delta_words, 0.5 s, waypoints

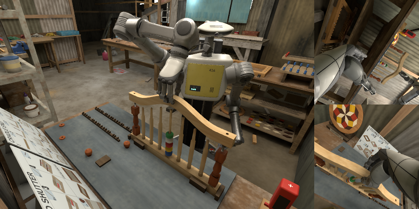R 67 287 564, 10 99 12, -63 16 -76, 23, tips 15 30 134, 25 69 135, 7 68 135, -11 67 131. L 408 760 843, -61 -77 -19, 38 -50 77, 104, tips 9 10 133, 25 -112 135, 6 -113 135, -11 -113 131. Base. Camera 1395, 1 49 87, 100 -2 0

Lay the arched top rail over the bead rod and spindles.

R down 11 away 1 tipaway 0 close 14t500535486i497480493m499486493r500494498 L right 0 B500500500
